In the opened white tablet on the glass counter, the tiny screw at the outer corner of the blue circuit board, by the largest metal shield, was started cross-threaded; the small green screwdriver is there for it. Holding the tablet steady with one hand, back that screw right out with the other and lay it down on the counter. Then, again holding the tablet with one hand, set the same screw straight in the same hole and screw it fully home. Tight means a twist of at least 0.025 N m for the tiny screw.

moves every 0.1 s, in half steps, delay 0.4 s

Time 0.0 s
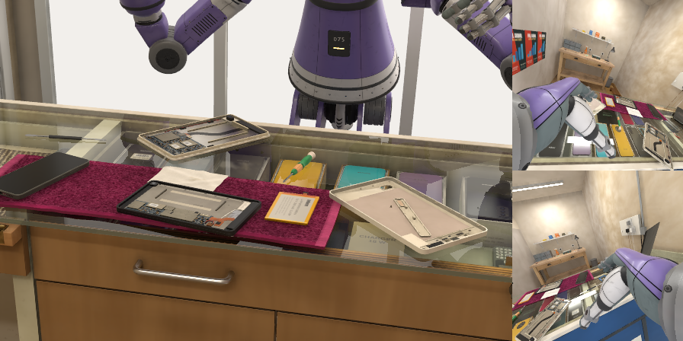C523 R431583674539556427426472439096t515488623i521606624m504606625r487607622e449633745 L587579604420559495501510600096t515512623i521394624m504394625r487393622e644618665

hold
Lm500502500
Li498500500m500519499r500511501
Li496500500m500544485r500542494
Li495500500m502556462r502564467
Lm502543456r503553448
Li498500500m502519467r503526454
Lr501503475
Lm500501494r500500492
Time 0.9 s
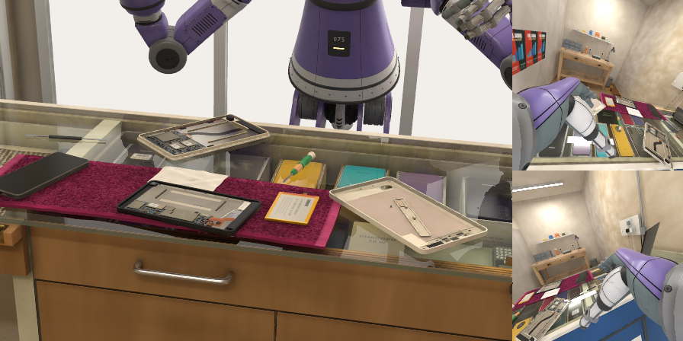C523 R431583674539556427426472439096t515488623i521606624m504606625r487607622e449633745 L587579604420559495501510600087t515512623i518395624m504426618r487420621e644618665

Lm500500496r500499496
R500500500 Lr500500498
Ri501500500r500489501 L500500500
Ri502500500m501500500r500458494
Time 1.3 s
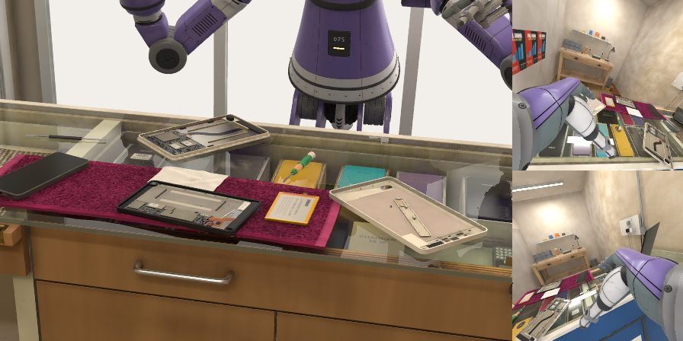C523 R431583674539556427426472439096t515488623i521606624m504606625r487607622e449633745 L587579604420559495501510600072t515512623i516395624m506456578r490460569e644618665

Rm502500500r502436467
Rm502500500r503447447
Ri501500500r502476456
Rr501496477
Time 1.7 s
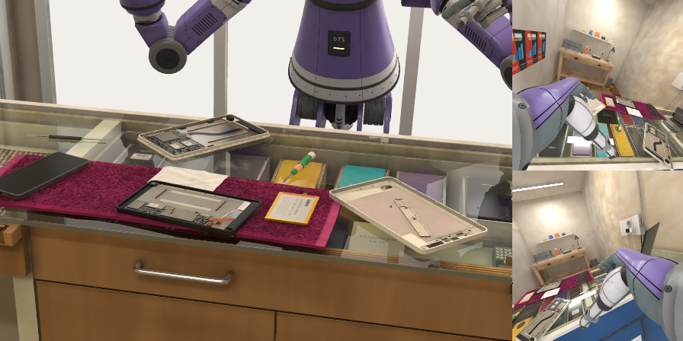C523 R431583674539556427426472439096t515488623i522605624m504606625r487600622e449633745 L587579604420559495501510600072t515512623i516395624m506456575r490460566e644618665

Rr500499493
Ri500498501r500500495
R506504494t500506501i500491501m500494500 L494502496496504498500t500494501i499506501
R516508482t500511501i500486501m500488500 L484508490492510494500t500489501i499511501
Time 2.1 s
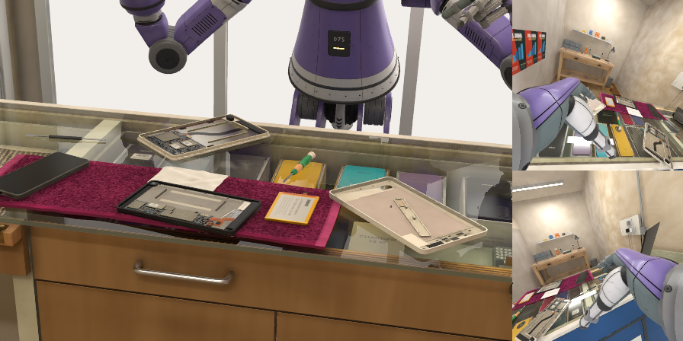C523 R431583674539556427426472439096t515488623i523605624m506606625r490540572e449633745 L587579604420559495501510600072t515512623i516395624m506456575r490460566e644618665

R526514468502500498500t500511501i500488500m500488500 L472514482486516490500t500488501i500511501
R533520458504502498500t500512500i500490499m500488500 L464518477480520486500t500489499i500512495
R539524451t500513500i500490500m500488500 L458522475476524484500t500490494i500513488
R543524451502500500500t500512500i500495500m500489500 L458522475476524482500t500488487i501514483
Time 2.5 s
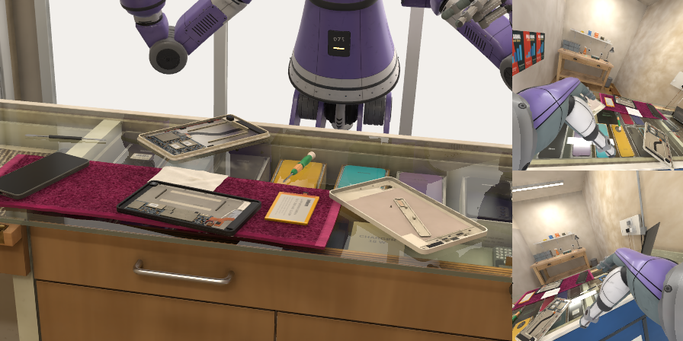C523 R432584673539556427426472439096t515491624i523599626m506603625r490540567e449633745 L586579603420560495503512599067t515509624i515398625m506456575r490460566e644618665

R541524451502500498500t500506500i500495500m500495500 L458522475476524482500t500489484i501511487
R541524451504502498500t500501500i500499500m501500500 L456524475476524484500t501490488i502510494
R539526451t500507500i500495500m500497500r500500498 L458524475478524484500t501489493i500503498
R541526451502500500500t500501500i500499500m500498500r500500499 L458524475476524484500t500497498i500505500
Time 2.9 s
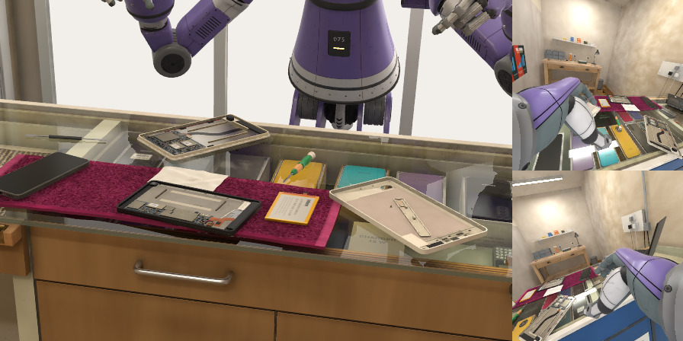C523 R439588664539557428425474439065t515506624i523585625m506587625r490540566e450635744 L579584598426568498520525595042t515494621i515417617m506456575r490460566e640618662

R541526451502500498500t500506500i500497500m500496500 L458522475476526482500t500496499
R537524451504500498500t500498500i500501500m500499500r500500501 L458524477476524484500t500498500i500503500
R537526449 L456522477476524484500
R537528451504502498500m500501500 L458524477476524484500t500501499i500502499
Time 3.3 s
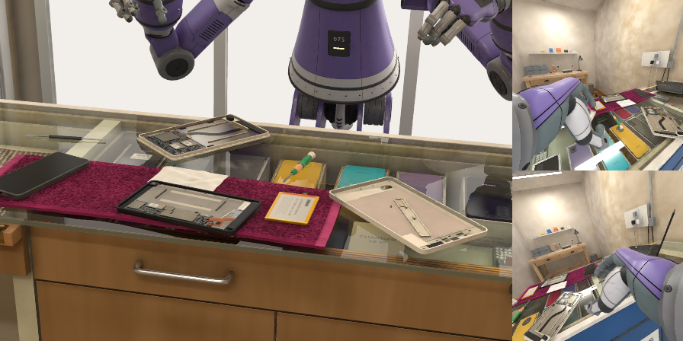C523 R448593653539559429424476439055t515513624i523581625m506583625r490540565e451636742 L570589593435576498540536584024t516480607i517427608m506456575r490460566e635618658

R543528453e511512464 L458524475476526482500t501497498i501505498m500500498r500500498
R543528455502502500500 L458524477476524482500t500500499i500501500m500500499r500500499
R543530453502502500500 L456526477476524482500t500496500i500502500m500500498r500500499
R539530451504502498500 L458526477476524484500t500500501i499497501m500500501r500500501
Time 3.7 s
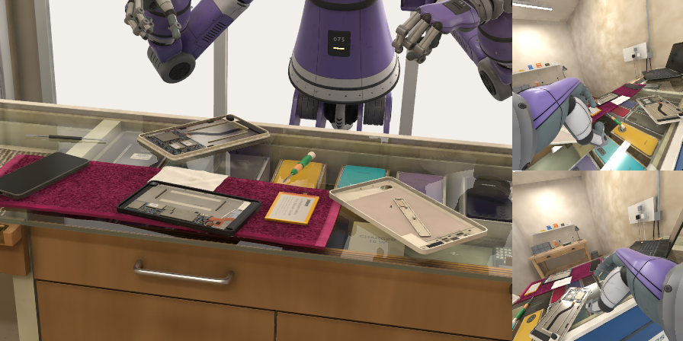C523 R456599643539560431424479438054t515513624i523581625m506581625r490540566e451637737 L561594588444583496559543568020t516478607i517430608m506456575r490460566e629617653

R537530453 L458524477476524484500
R539532453502500498500 L458526477476526482500
R539532453502500498500 L460526477476524482500i500499500
R537534455504500500500 L460526479476524484500
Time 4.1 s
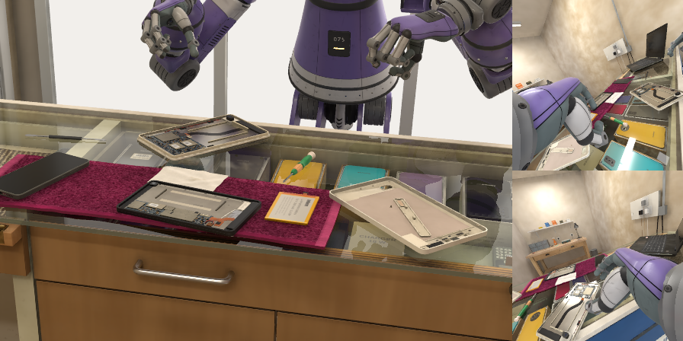C523 R465605634539561431423480439055t515512624i523581625m506582625r490540566e454639730 L553600582454588490575545548017t517476606i517432607m506456573r490460565e622614648

R537536455504500500500 L458528479476524484500
R537538455502502498500 L458530479476524482500
R535540459502502498500 L460528479476524482500
R533544462504502498500 L460528479476526484500
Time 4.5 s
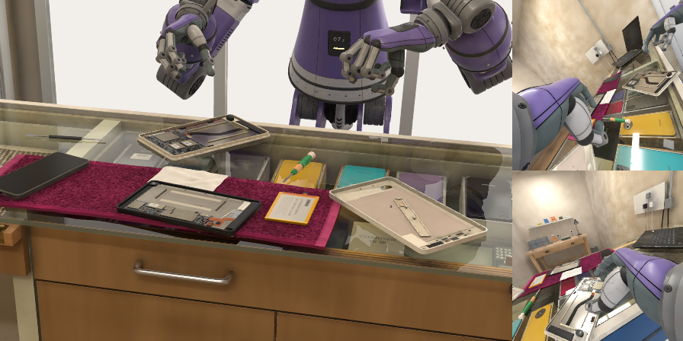C523 R474612624539562432423483439055t515512624i523581625m506582625r490540566e459642722 L544605577462591482588541526019t517477606i517430608m506456574r490460566e614611644

R524544470 L462530479476526484500
R516540482 L462532481476524482500
R508528492 L462532481476524482500
L462534481476524484500
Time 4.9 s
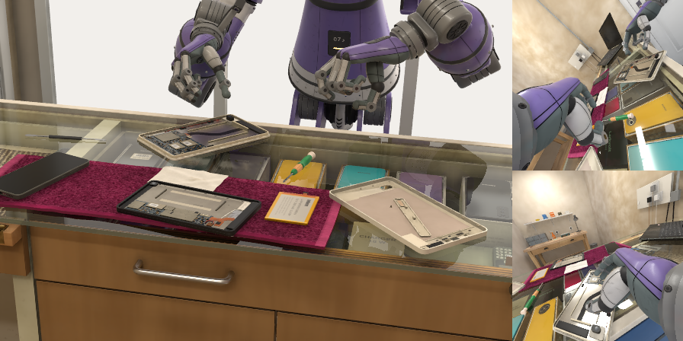C523 R481620615539564434422485439055t515512624i523581625m506582625r490540566e466645716 L536611572470591473595532502019t517477606i517430608m506456574r490460566e606607641

R500502500502500500500 L464536481476524484500
L468538482476524482500
R500500500 L474538488478522484500
L484532492482518488500
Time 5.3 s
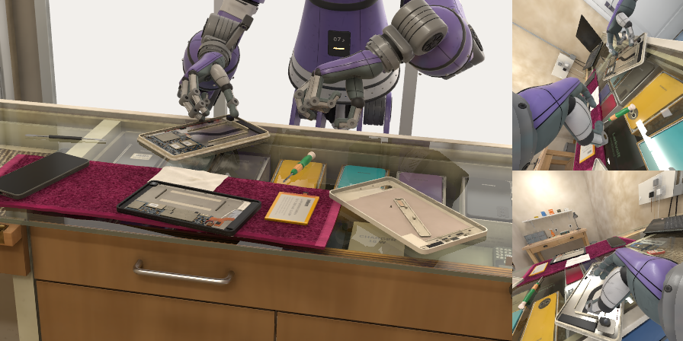C523 R484627611539564434422486440055t515512624i523581625m506582625r490540566e470647716 L528618567475589463596519480019t517477606i517430608m506456574r490460566e597602638

L492524496488512492500
hold
hold
hold
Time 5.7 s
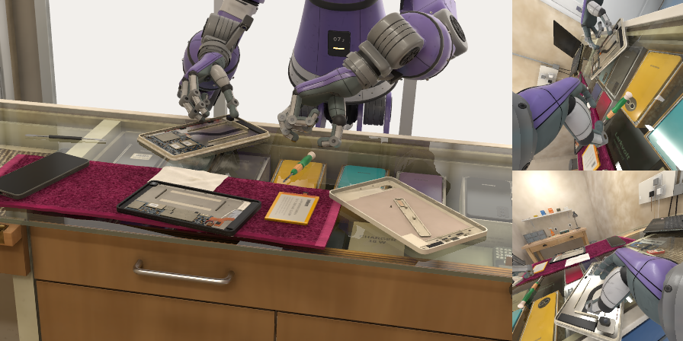C523 R484627611539565435422486440055t515512624i523581625m506582625r490540566e470647715 L522626564477585453593504462019t517477606i517430608m506456574r490460566e588597638

R498500500 L500502500
R488504502 L490510500502502502500t500498500i500502500
R480508504 L480520500502504504500t500496499i500504499m500500497r500500498
R484514504 L482526500502502504500t500499500i500501500m501500500r499500500
R494516502 L494528500m500500501r500500501
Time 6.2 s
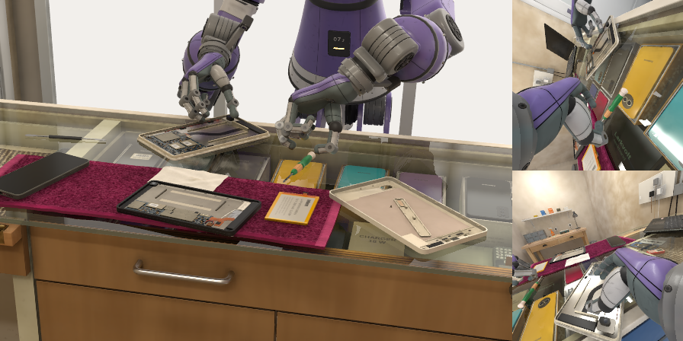C523 R484627611539565435422486439055t515512624i523581625m506582625r490540566e470647715 L521628563478584450591500459019t517477606i517430608m506456574r490460566e586597638

R500516500 L502528500m500500502r500500501
R500512500 L500522500
R500510500 L498520500
R500510500 L498514500
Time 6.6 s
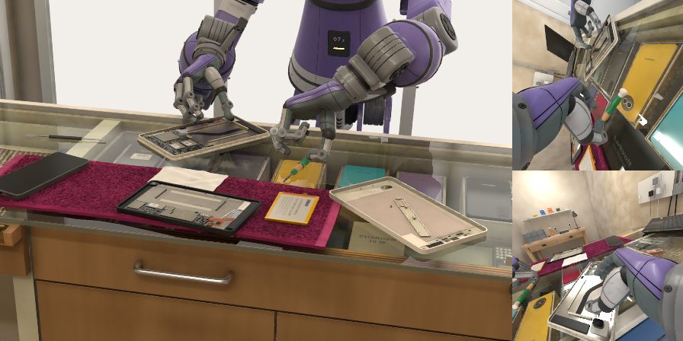C523 R482629612539565435422486439055t515512624i523581625m506582625r490540566e469647718 L518631563475584452591502458015t517474606i517432607m506456572r490460565e583597638

R500510500 L500510500
R500510498t497499500 L500508500
hold
Rt495498500 Lt501501501
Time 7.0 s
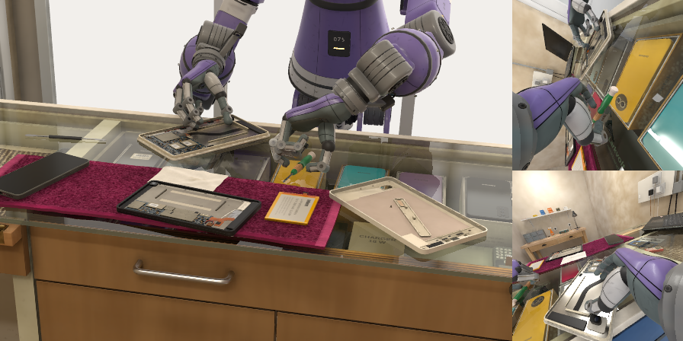C523 R481631612539564434422486439055t516512624i523581625m506582625r490540566e470648719 L519636563475584452591503458017t517475606i517431607m506456574r490460566e582598639

Rt494498500
Rt493498500 Lt502501501i500499501
Rt492498500 Lt502498501i500502501
R502506498 L500506498t502496501i501504501
R502506498500502500500t491498500 L500504498i501505500
R506506498500506502500t491497500 Lt501496500i500505500
R512506498500510502500t491497499e516506496 L502504500i500505500
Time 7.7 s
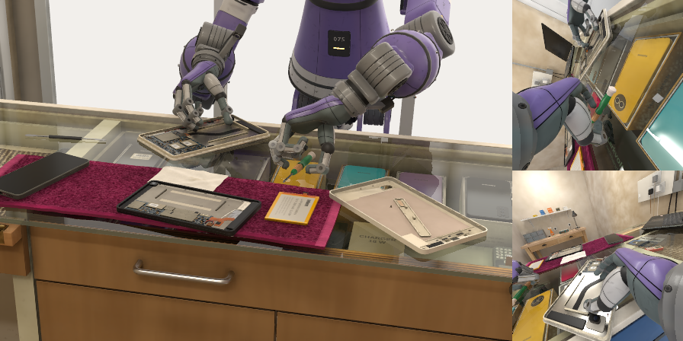C523 R481632612540564434422487439054t519513624i523581625m506582625r490540566e470648720 L518637563475584452591503458017t516475606i517431607m506456574r490460566e582599639

R520508498502514502500t491497499e528510490 Li501505500
R524510496502516502500 Lt501498500i501505500
R528510496500520502500t492494500 Lt501497500i501505500
R528510496500520500500t493493500 Lt500497500i500505500
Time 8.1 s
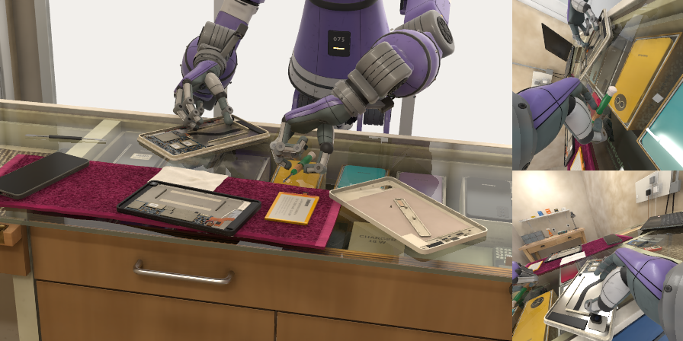C523 R482631612538564433420486442053t516514625i523581625m506582625r490540566e471648719 L518636563475584452591503458010t517471606i518436608m506456574r490460566e582598639

R528510496502520500500t493491500 Lt500497500i500504500
R528510496502520502500e532504482 Lt500497500
R528510496502520502500t493490500e516498482 Lt500499499i500502499m500500499
R526510496502520502500t493489499e508496480 Lt501496498i501504498m500500497r500500497
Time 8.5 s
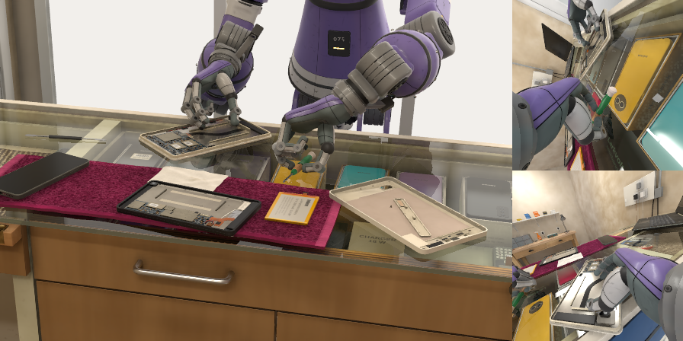C523 R486631612529564429413486452051t515516624i523581625m506582625r490540566e478651717 L518636564475584452591503458004t517468606i519442607m506456574r490460566e582599639

R524510496502516502500e506496480 Lt501494497i501507496
R520510496500512502500t493489499e504498486 Lm500500497r500500497
Re502498492 Lt501493497i501508497m500500497r500500497
Lm500500497
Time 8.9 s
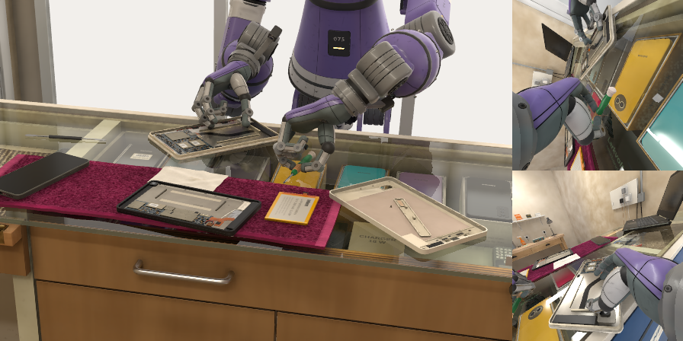C523 R490631612519564426407487465052t515515624i523581625m506582625r490540566e485652713 L519636564475584452591503458002t517467606i518443608m506456574r490460566e582599639

Lm500500497r500500497
R504510498502500502500
Rt493491500 Lm500500497r500499497
R504504498e494496496 L500500498
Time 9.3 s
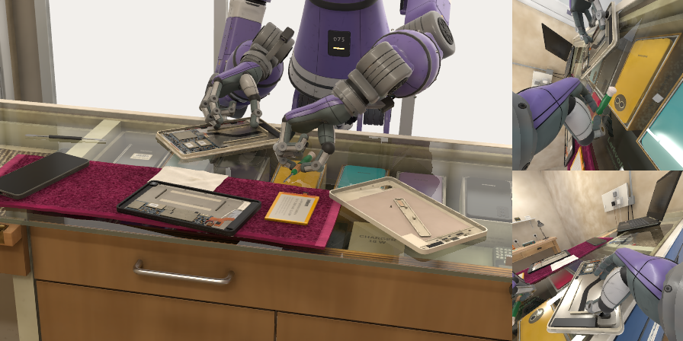C523 R493631611514563424405487472055t515512624i523581625m506582625r490540566e486651709 L518636564475584452591503458001t517466606i519443608m506456570r490460562e582599639

R502496498e484492488 L500496498
R502484498e478486480 L500488498t501494497i501507496m500500497r500499498
R502474498e484486476 L502484500t500497498i501504497
R500462496t499499499e494484470 L502480502i501503498m500499498r500499499
R498456492t505506500e499484464 L502482506m500499500
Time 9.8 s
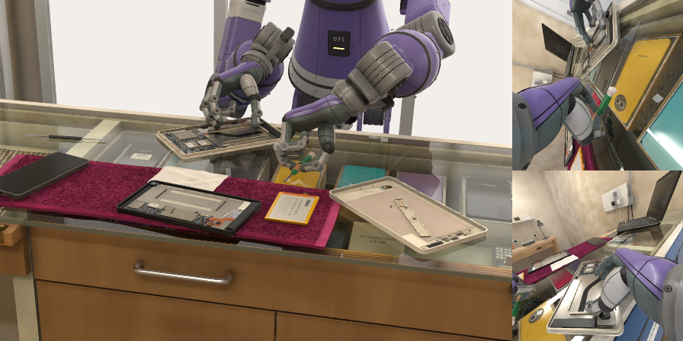C523 R493631611513564424405487472057t515510625i523581625m506582625r490540566e485651709 L519636564475584452591503458001t517466606i518444608m506456566r490459558e582599639

R498452486t506508500e503482458 L500482508t500498499m500500501r500500501
R498454486t505506500e503482458 L502484510
R498472492 L502488506
hold
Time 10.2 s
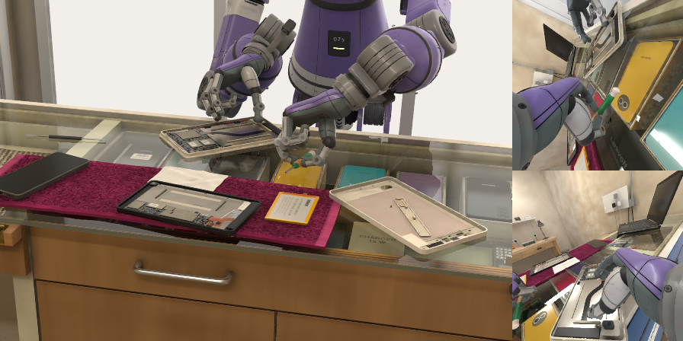C523 R493626611513564425405486472063t508504624i523581625m506582625r490540566e482648704 L519633564475584452591503458001t518466606i519444608m506456563r490458556e583598639

Rt501501500
hold
R500500498t501503500i500497500m500497500
R500494498502496502500t500508500i500492500m500491500 L500498500506496504500
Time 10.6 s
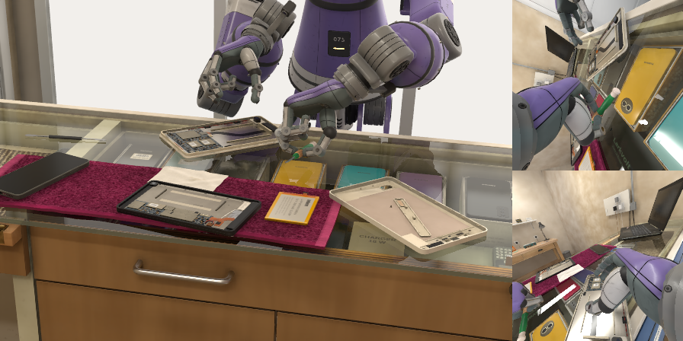C523 R493617608513564424405486472056t514511624i523581625m506582625r490540566e483645696 L519630565475584452591502458001t518466606i519443608m506456564r490458557e586600639

R502486498504492504500t500512500i500488500m500488500 L500494500512490508500
R504478494508486508500t500511500i500489500m500489500 L502490500518484512500
R508474492510482510500t500508500i500495500m500495500 L502490500524480514500
R510472488510480512500t500502500i500497500m500497500 L504488498526478516500
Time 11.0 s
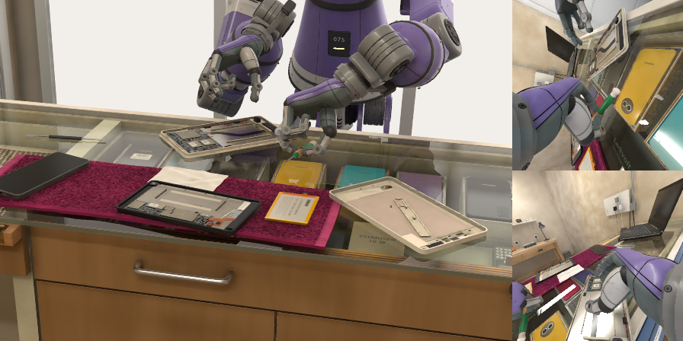C523 R493617608513564425405486472053t515513624i523580625m506581625r490540566e483645696 L519630565475584452591503458001t518466606i519443608m506456564r490458557e586599639

R512474486508480510500t500502500 L502488500526476516500
R514476486508482510500i500497500m500497500 L504490502526478516500
R516476486510482510500t500501500i500499500m500499500 L506490502526478516500
R518478484510480510500t500502500i500498500m500498500 L506490500526478516500
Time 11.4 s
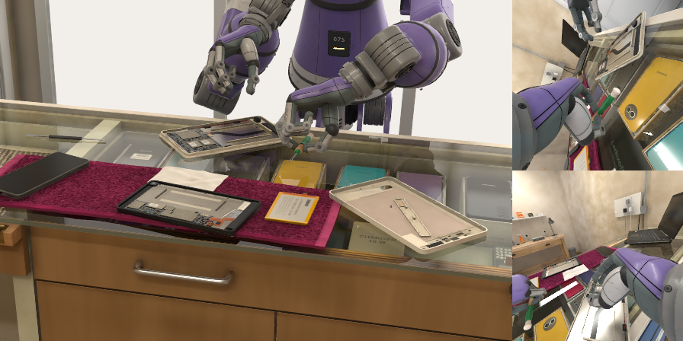C523 R494613607517570430410483461029t515525624i523569625m506569625r490540566e481642692 L519628566473588461594516471001t518466606i519443608m506456564r490458557e586599638

R518478482510480512500t500501500i500501500m500501500 L506490502526478518500
R518480484508480512500 L504490504526478516500
R518480484508480510500m500501500 L506492504528478516500
R518480484508482510500e492470474 L506492504526478516500
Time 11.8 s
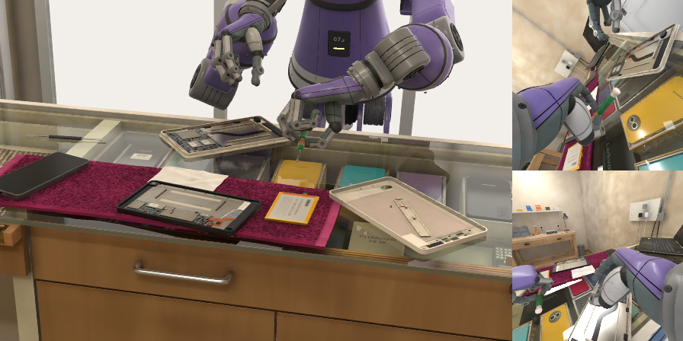C523 R497608604520575438417479448026t515526624i523567625m506567625r490540566e479637686 L520625566468591474595531491001t518466606i519444608m506456564r490458557e587601639

R518480482510482510500 L508492504526478516500
R520482482510480510500 L506494504526478516500
R520482480508480510500e488462476 L506494504526478518500
R520482482508480510500e478456476 L506494506526478516500
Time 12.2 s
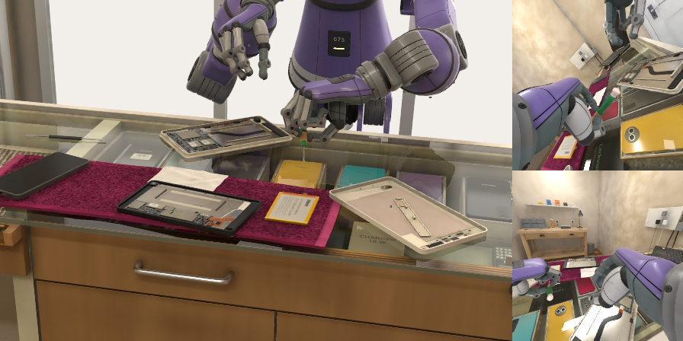C523 R501604601523581446428477435026t515527624i523567625m506567625r490540566e479631680 L521623567460591486590542513001t518466606i519444608m506456564r490458557e590604640

R520482482510480510500e486458476 L508494506526478516500
R520484482510480510500 L508494506526476516500
R522484480508482510500 L508492506526478516500t500497498i500505497
R522486480508482510500e496462480 L506496508526478516500t500498499
